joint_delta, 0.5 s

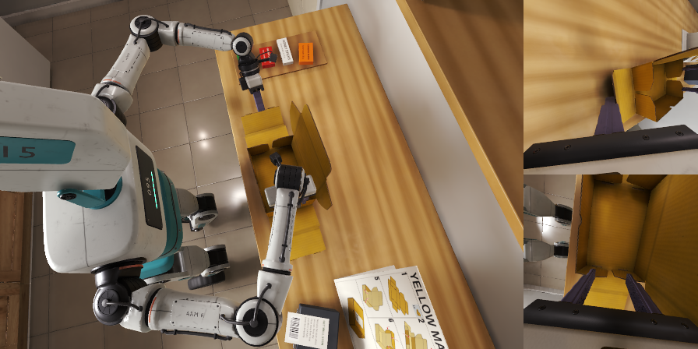R joints 97 25 -92 90 95 -90 -26, 484 -86 944, 2 0 -100, 100 2 2, 72. L joints 83 65 -91 88 122 -68 16, 487 257 896, 4 -60 -80, 1 -80 60, 0. Torso joints 337. Base. Camera 410 -283 1852, 1 33 -94, 96 -26 -8

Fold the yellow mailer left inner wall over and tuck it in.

R484498491487496511489502 L611452489584426476692501 T498 B500500500
